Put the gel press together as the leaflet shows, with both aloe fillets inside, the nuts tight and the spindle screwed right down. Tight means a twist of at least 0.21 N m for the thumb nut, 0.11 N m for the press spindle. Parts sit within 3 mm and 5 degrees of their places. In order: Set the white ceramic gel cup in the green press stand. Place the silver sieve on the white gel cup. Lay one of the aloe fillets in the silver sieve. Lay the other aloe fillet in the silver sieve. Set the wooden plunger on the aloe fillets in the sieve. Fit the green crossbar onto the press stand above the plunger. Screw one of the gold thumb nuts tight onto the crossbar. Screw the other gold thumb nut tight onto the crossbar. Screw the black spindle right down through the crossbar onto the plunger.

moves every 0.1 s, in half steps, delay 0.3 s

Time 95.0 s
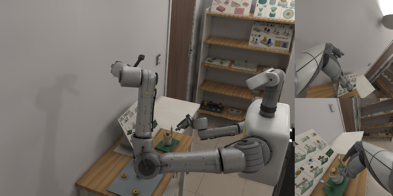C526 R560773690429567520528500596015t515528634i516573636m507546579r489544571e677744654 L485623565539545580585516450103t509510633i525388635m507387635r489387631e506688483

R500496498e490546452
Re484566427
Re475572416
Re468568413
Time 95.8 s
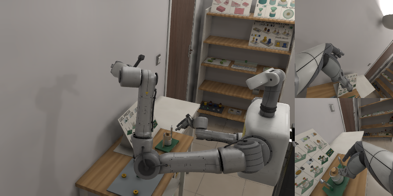C526 R560773690429567520528501596015t515528634i516573636m507547580r489544571e673759636 L485623564539545580585516450103t509510633i525388635m507387635r489387631e506688483

Re434536410
Re429528413
R502500498e442516435
Re470508468
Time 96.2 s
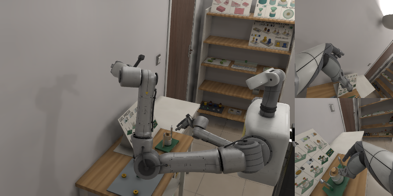C526 R560773690429567520528501596015t515528634i516573636m507547580r489544571e663770617 L485623564539545580585516450103t509510633i525388635m507387635r489387631e507688483

R502498498
hold
hold
hold
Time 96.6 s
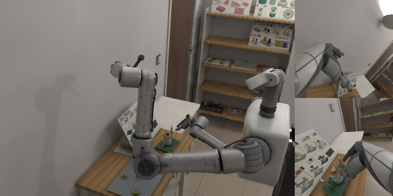C526 R560773690429567520528500596015t515528634i516573636m507547580r489544571e654773604 L485623564539545580585516450103t509510633i525388635m507387635r489387631e507688483

Rt500498501i500504501m499500503
Rt498487502i500515502m499502517
Rt496474502i503525502m497522543
Rt495467499i506530499m499553550
Rt496474497i506523498m500561536
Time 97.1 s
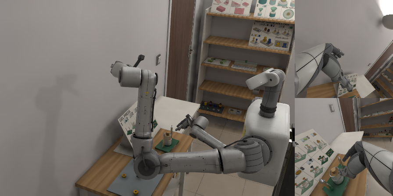C526 R560773690429567521528500596018t515527635i516575636m507546581r489544571e653774604 L485623564539545580585516450103t509510633i525388635m507387635r489387631e506688483

Ri507514497m502539513
Rm502521501
hold
Rt500502500i501503499m501499499
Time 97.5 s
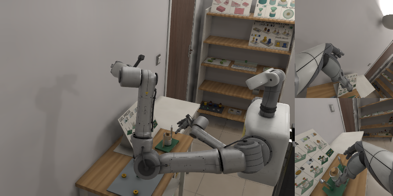C526 R560773690429567521528500596095t509493634i522609636m505600636r489544571e653774604 L485623564539545580585516450103t509510633i525388635m507387635r489387631e506688483

R499500496500498498500t501506501i500500499m500491500e503498510
R493502489498494498500t501509500i500496499m500488500e509496521
R485504480499488494500t502510500i500493499m500489500e517492535
R478504471497482490500t502510500m500489500e515490536
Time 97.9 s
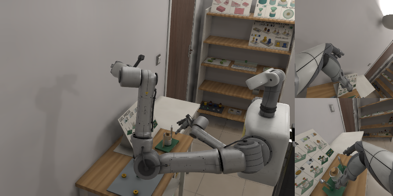C526 R560773689429567521528500596101t509492633i526608636m507609635r489544571e653774604 L485623564539545580585516450103t509510633i525388635m507387635r489387631e506688483

R469508459496476485500t502510500i500494499m500489500e500492528
R460510452496470483500t502511500i500493500m500489500e485496518
R455510447499466482500t502511500i500490500m500489500
R453508445499466482500t502511500i500489500m500495500
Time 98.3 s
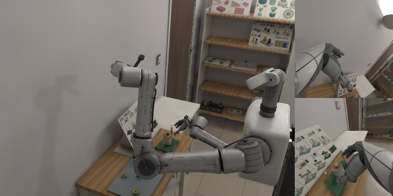C526 R556775684431572513518500598077t511504634i525601635m507594635r489544571e657772609 L485623564539545580585516450103t509510633i525388635m507387635r489387631e506688483

R455508443501466480500t501509500i500489500m500495500
R455508443500466482500t500502500i500489500m500497500
R455510445502466482500t500502500i500495500m500497500
R453510443503466480500t500498500i501500500m500499500e469488536
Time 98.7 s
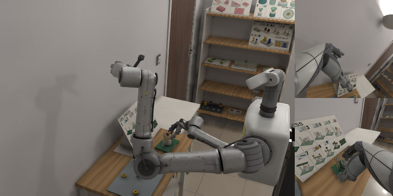C526 R547778672441580497495500600053t513517634i525589635m507583635r489544571e654771613 L485623564539545580585516450103t509510633i525388635m507387635r489387631e507688483

R451510443505466480500t500505500i500499500m500498500r500500499e465486537
R451508443506466483500t500501500i500498500m500499500r500500501
R453508443506466483500i500498500r500500501
R456510441506466483500t500500501i500499500m500501500r500500501
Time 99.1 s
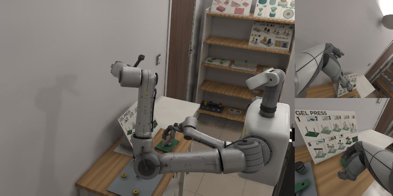C526 R538781660455588487471500596046t513519634i526582635m507580635r489544571e649769619 L485623564539545580585516450103t509510633i525388635m507387635r489387631e507688483

R454510441508466483500t500501500
R454512441510466485500
R454514441510466485500
R454516441512468486500e449482515
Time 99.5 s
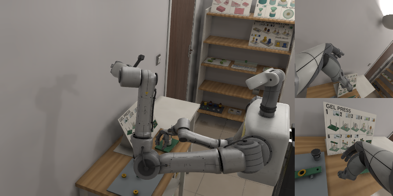C526 R528784648471594483448500586043t514521634i526580635m507580635r489544572e641767624 L485623564539545580585516450103t509510633i525388635m507387635r489387631e506688483

R454518441512468488500
R455522443514466488500
R458522442514466488500
R459522444514468490500
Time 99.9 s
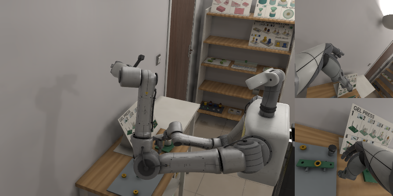C526 R518787635486598486429500571042t514522634i526580635m507580635r489544572e630764627 L485623564539545580585516450103t509510633i525388635m507387635r489387631e507688483

R462518450513472494500
R469516459511476495500
R480510469508482497500
R489506480506488499500
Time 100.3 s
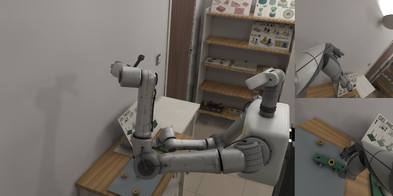C526 R509793624497600494415500552042t514522634i526580635m507580635r489544572e620761627 L485623564539545580585516450103t509510633i525388635m507387635r489387631e507688483

R495502489502494498500
hold
hold
hold
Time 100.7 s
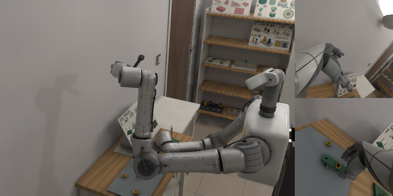C526 R505795618500600500409500542042t514522634i526580635m507580635r489544572e615759626 L485623564539545580585516450103t509510633i525388635m507387635r489387631e507688483

hold
hold
R504498503
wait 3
R498506502
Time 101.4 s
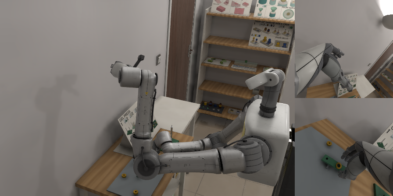C526 R505795618500600500409500541042t514522634i526580635m507580635r489544572e614759626 L485623564539545580585516450103t509510633i525388635m507387635r489387631e507688483

R494516503
R492530503500500502500
R492538503
R496538501
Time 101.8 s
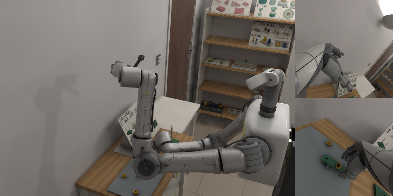C526 R505796619500600500409500541042t514522634i526580635m507580635r489544572e614759626 L485623564539545580585516450103t509510633i525388635m507387635r489387631e506688483

R500530500t500501500i500498500m500499500
R502520498t501505500i500495500m500495500
R502510498t501508500i500492500m500492500
R502504500t502510500i500490500m500489500
